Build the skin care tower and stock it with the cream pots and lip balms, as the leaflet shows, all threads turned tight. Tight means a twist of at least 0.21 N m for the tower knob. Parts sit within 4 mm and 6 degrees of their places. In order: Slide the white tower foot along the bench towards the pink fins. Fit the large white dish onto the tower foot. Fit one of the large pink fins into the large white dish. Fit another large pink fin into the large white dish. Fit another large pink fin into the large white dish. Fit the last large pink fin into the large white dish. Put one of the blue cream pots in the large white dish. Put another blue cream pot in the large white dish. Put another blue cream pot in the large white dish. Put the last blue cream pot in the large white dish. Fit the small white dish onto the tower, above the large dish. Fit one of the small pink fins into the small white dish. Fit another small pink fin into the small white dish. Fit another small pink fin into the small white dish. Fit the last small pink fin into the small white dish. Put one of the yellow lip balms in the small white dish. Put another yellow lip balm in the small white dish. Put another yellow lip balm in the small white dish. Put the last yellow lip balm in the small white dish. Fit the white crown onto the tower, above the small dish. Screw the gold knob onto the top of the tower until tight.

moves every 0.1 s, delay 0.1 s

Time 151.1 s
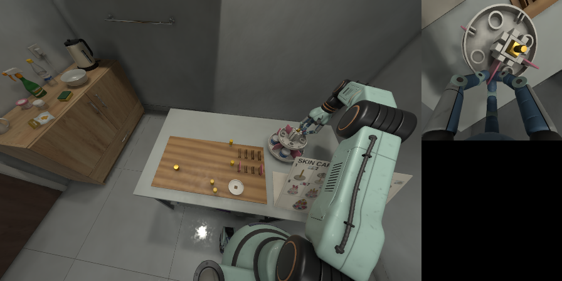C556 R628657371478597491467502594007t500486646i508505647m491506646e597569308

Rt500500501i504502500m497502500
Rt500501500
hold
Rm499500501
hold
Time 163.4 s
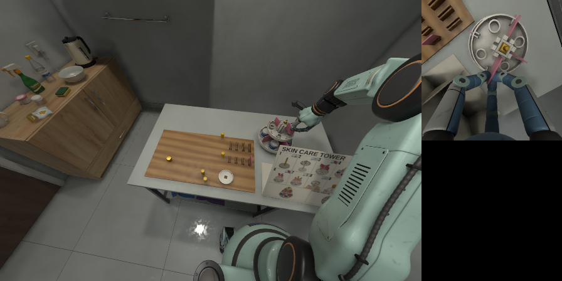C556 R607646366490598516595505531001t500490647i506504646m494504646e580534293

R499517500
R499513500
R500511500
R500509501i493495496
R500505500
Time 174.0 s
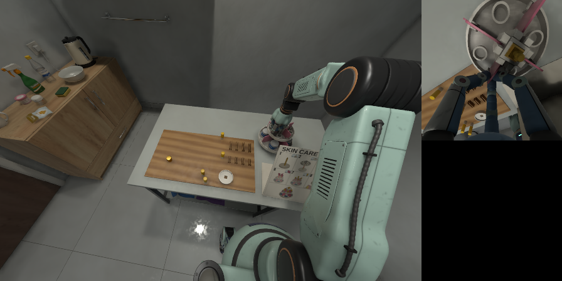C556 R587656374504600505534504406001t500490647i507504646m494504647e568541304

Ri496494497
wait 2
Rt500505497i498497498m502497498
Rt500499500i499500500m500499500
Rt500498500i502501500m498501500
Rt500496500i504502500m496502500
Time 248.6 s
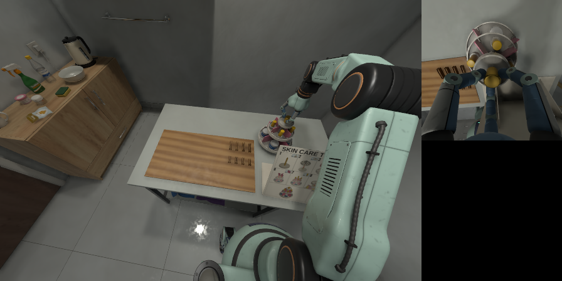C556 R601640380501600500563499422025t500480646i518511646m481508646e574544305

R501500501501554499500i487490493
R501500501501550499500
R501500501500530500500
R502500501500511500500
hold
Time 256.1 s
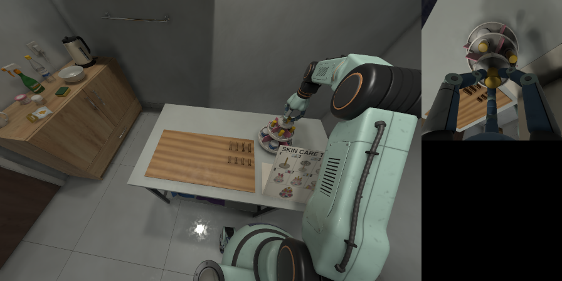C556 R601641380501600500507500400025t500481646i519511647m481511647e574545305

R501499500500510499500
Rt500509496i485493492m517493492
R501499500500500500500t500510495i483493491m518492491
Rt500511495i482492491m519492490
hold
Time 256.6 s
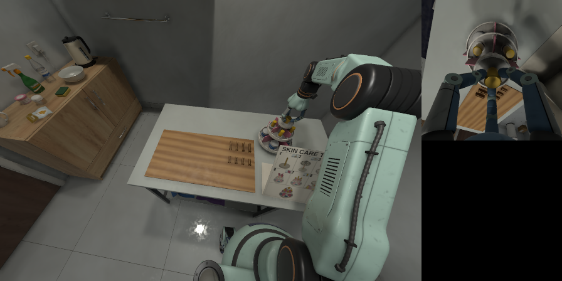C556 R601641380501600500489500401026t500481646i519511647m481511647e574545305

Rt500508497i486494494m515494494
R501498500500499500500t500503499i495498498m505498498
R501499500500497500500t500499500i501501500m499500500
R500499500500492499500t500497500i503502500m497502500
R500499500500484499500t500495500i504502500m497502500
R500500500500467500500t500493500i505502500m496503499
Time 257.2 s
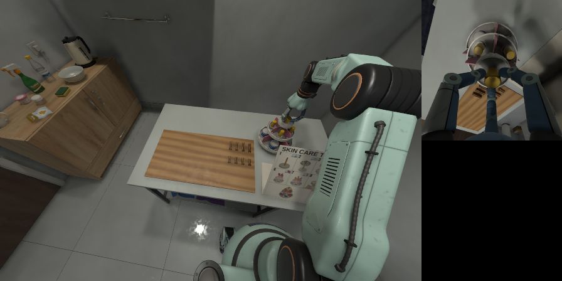C556 R601640380501600500498500400031t500479646i521512647m478512648e574545305

R500501500500451501500t500495500i503501499m497502499
R500500500500443501500m499501499
R500500500500441500500
R500500500500442500500
R500500500500442500500
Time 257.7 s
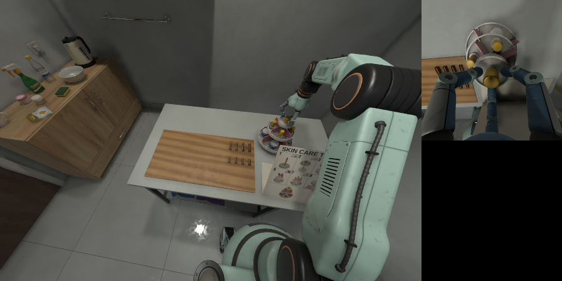C556 R601640380501600500581499441039t500473646i524513646m476514646e574545305

R500500500500443500500
R500500500500443500500
R500500500500443500500
R500500500499443500500
R500500500499442500500
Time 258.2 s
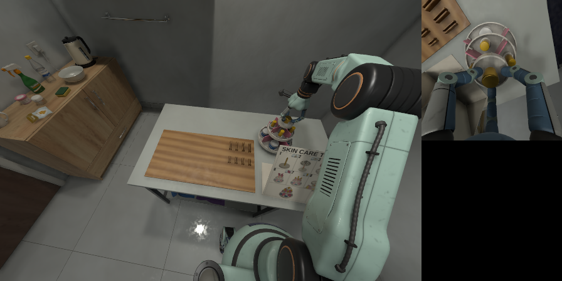C556 R601640380501600500590499544039t500473646i524513646m476514646e574544305

R500501500500441500500
R500500500500443501500
R500500500499443500500
R500500500500443500500
R500500500500442500500
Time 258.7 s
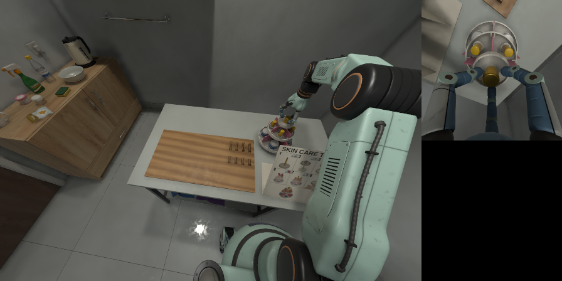C556 R601641380501600500502500600039t500473646i524513646m476514646e574545305

R500500500500442500500
R500500500499442500500
R500500500499442500500
R500500500500442500500
R500500500500443500500
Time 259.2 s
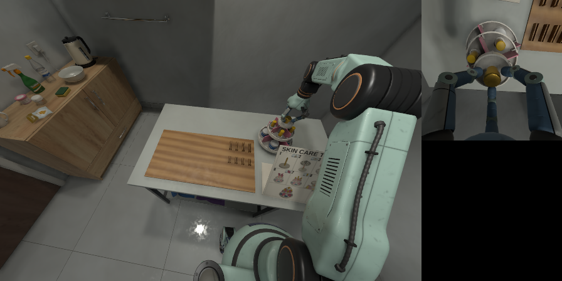C556 R601641380501600499412501547039t500473646i524513646m476514646e574545305

R500500500500442500500
R500500500500442500500
R500500500500443500500
R500500500500442500500
R500500500500445500500
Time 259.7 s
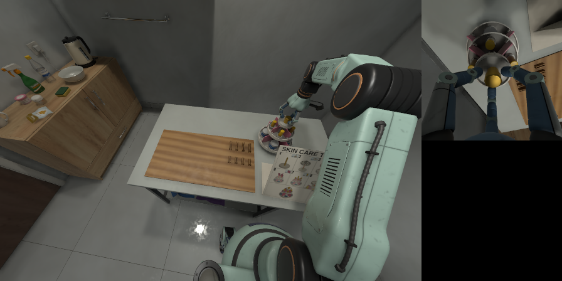C556 R601641380501600500418501442039t500473646i524513646m476514646e574545305

R500500500500467500500
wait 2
R500500500500500500500
hold
Rt500504500i497499500m504497500
R500500500500501500500
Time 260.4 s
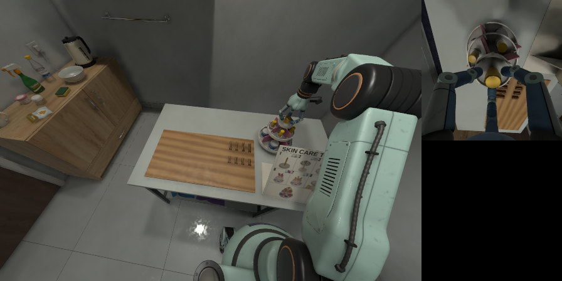C556 R601641380501600500448500415039t500473646i524513646m476514646e574545305

hold
R500500500500502500500t500504500i497498500m504498500
R500500500500504500500i497498501m504498500
R500500500500507500500t500504501i497498501m501500500
R500500500500513500500t500504501i501501500m499500500
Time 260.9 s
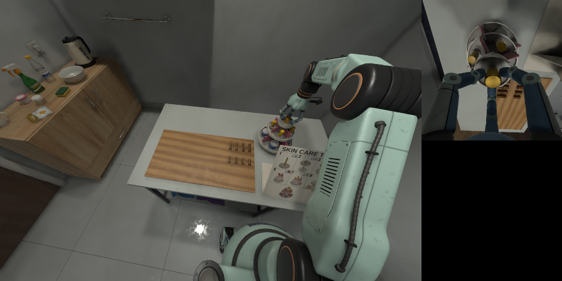C556 R601641380501600500444500417029t500479646i521512647m480511647e574545305

R500500500500530500500t500500499i498499499m502498499
R500501500500546500500t500504497i491496496m509494496
R500500500500552500500t500509495i484492493m515491493
R500500500500553500500t500512494i481491491m517490491
R500500500500554500500t500512495m516491492
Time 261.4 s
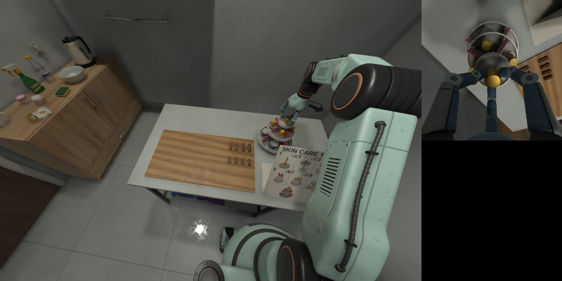C556 R601641380501600500403501475026t500480646i520510646m482510646e574545305

R500500500500554500500
R499499501500554500500
R499499501500555500500
R499500501500554499500m515492493
R499500501501554499500
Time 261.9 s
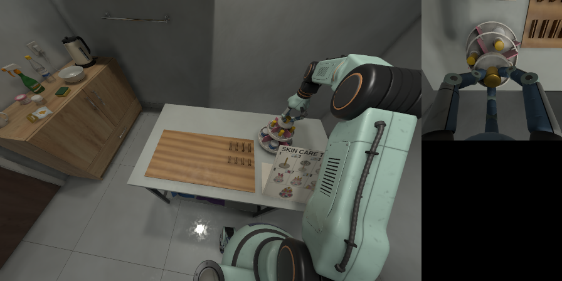C556 R601641380501600499428501569025t500480646i520509646m483509646e574545305

R499499501501554500500
R500500502501555500500
R500500502500554500500
R499499502500553500500
R500500502501554500500
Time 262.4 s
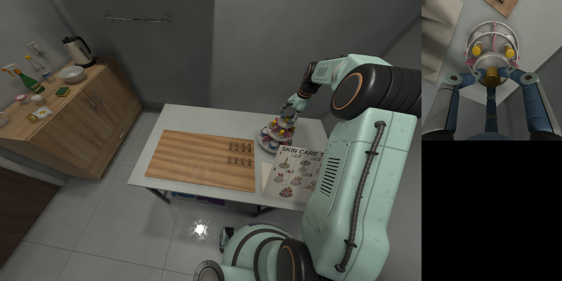C556 R601641380501600499522501598025t500480646i520509646m482509646e574545305

R500500502501554500500
R500499502501554500500i483494492m515494492
R500499503501553500500
R500500503501554500500
R501499502501554499500t500514494i485493493m517494492
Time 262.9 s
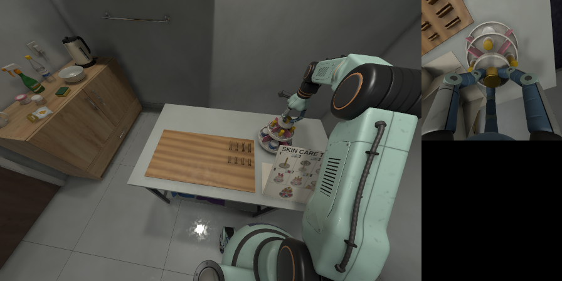C556 R601641380501600499594500533025t500480646i519510646m481509646e574545305

R501499502500554499500
R501499502500554500500
R502499502501553500500t500513494i485491492
R502499502501554499500
R502499501501555499500
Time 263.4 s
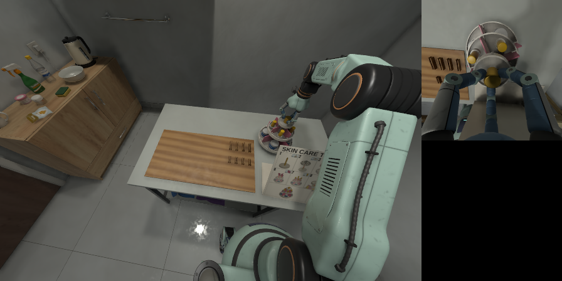C556 R601641380500600500578499437025t500481646i519510646m481509647e574545305

R502499501500554499500
R502499501500553500500
R501499501501550500500
R501499501501531499500
R501499500500511499500
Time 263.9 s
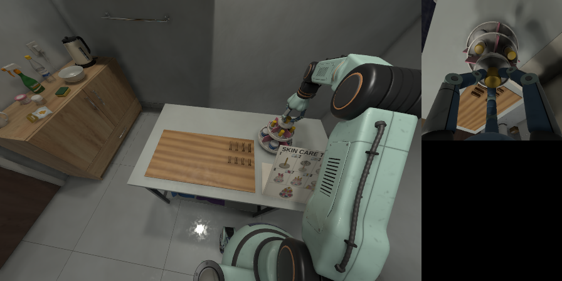C556 R601641380501600500493500400025t500481646i519511646m482510647e574545305

hold
hold
R501499500500498500500t500509496i488492494m513494494
R501499500500496500500t500503499i496497499m505498499
R501499500500492500500t500499500i501500500m499501500
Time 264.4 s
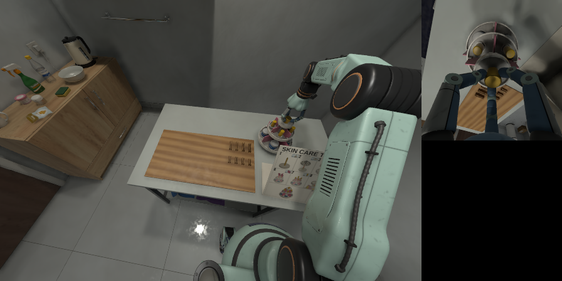C556 R601641380501600500490500400026t500481646i520511647m482510647e574545305

R501499500500484500500t500497500i503501500m498502500
R501500500500467500500t500495499i504502499m496503499
R501500500500451500500t500494500i504503499m496503499
R500500500500445500500i502502500m497503499
R500500500500443500500t500497501m498501500
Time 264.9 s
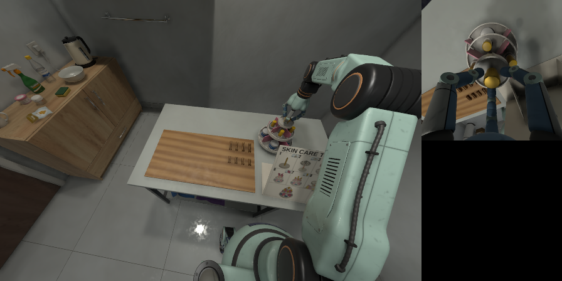C556 R601641380501600500547499412037t500475646i524513646m477513646e574545305

R500500500500443500500
R500500500499444500500m500499500
R500500500499443500500m501500500
R500501500500444501500
R500500500500443501500
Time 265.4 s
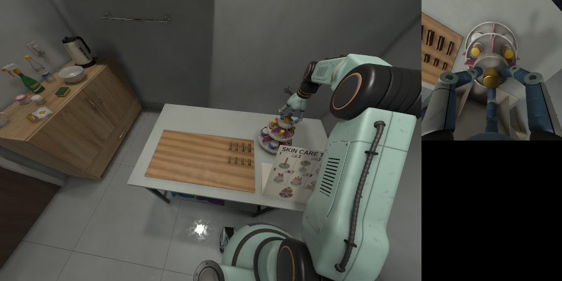C556 R601641380501600500600499499039t500473647i524514647m476514646e574545305

R500500500500443500500
R500500500500443500500
R500500500500443500500
R500500500500444500500
R500500500500443500500
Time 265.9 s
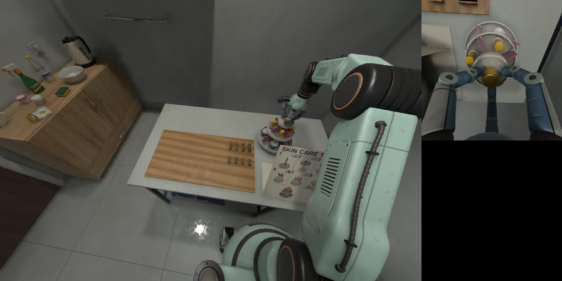C556 R601641380501600500549499587039t500473647i524514647m476514646e574544305

R500500500499443500500
R500500500499443500500
R500501500500444500500
R500500500500444500500
R500500500500444500500
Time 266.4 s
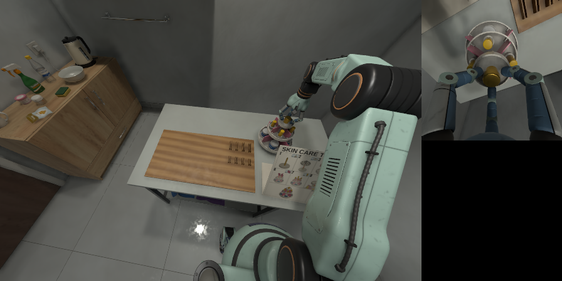C556 R601641380501600500446500584039t500473647i524514647m476514646e574545305

R500500500500443500500
R500500500500444500500
R500500500500448500500
R500500500500468500500
R500500500500488500500
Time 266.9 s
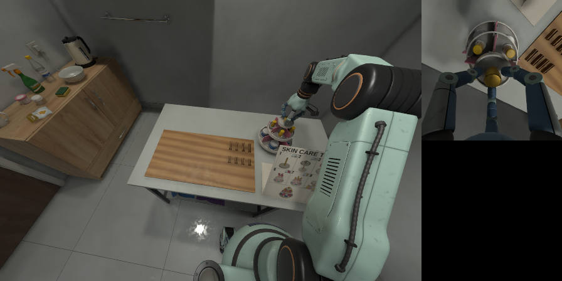C556 R601641380501600500400501500039t500473647i524514647m476514646e574545305

hold
hold
R500500500500501500500t500505500i496498500m503498500
hold
R500500500500502500500t500505500i496498500m503498500
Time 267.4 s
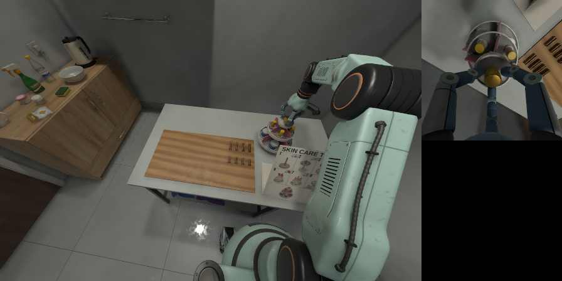C556 R601641380501600500400501496035t500475647i523513647m478513646e574545305

R500500500500504500500t500505500i496497500m504498500
R500500500500507500500t500505500i500500499m504498500
R500500500500514500500t500500499
R500500501500530500500t500499499i500500499m504497500
R499500500500545500500t500505498i494497498m503497498
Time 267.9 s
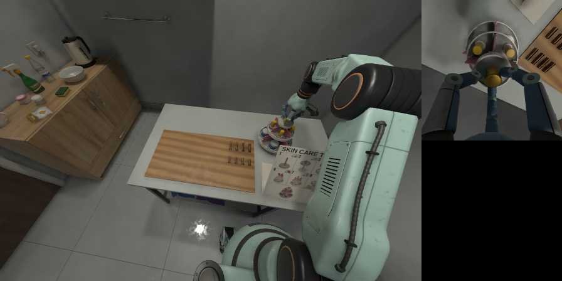C556 R601641380501600500401501515029t500479647i522512646m482511647e574545305

R499500500500551500500t500511497i487493496m508494496
R500500500500553500500t500516494i483490492m513492492
R500500500500553500500t500516493i483490492m514492492
R499500501500554500500i484490492
R499500501500554500500m513492493
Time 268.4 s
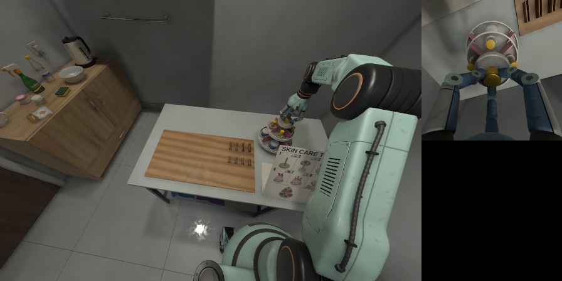C556 R601641380501600500458501591025t500480647i520511646m484510646e574545305

R499500501500553500500
R499500502501553500500
R499500502501553500500
R499500502501553500500
R499500503500553500500i486489493
